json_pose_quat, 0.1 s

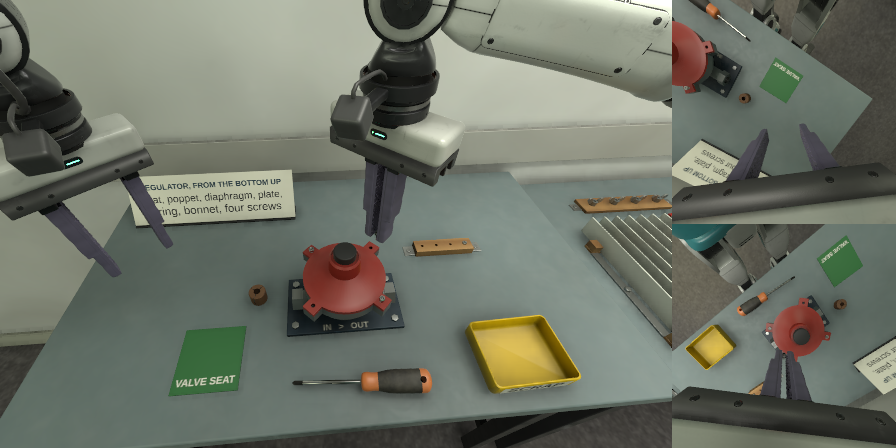R 429 -59 194, 0 -1 -100, 65 76 -1, 8. L 402 267 177, 0 0 -100, -70 71 0, 57. Base. Head 0 46. Camera 151 0 489, 70 0 -72, 0 -100 0
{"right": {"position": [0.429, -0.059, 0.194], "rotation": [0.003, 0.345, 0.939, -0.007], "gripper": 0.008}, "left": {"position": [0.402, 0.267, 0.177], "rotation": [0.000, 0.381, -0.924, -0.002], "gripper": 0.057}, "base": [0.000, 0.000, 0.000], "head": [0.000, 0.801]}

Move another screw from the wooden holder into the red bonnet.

{"right": {"position": [0.396, -0.008, 0.191], "rotation": [0.000, 0.345, 0.939, -0.004], "gripper": 0.000}, "left": {"position": [0.403, 0.267, 0.177], "rotation": [0.000, 0.381, -0.924, -0.001]}, "head": [-0.003, 0.800]}
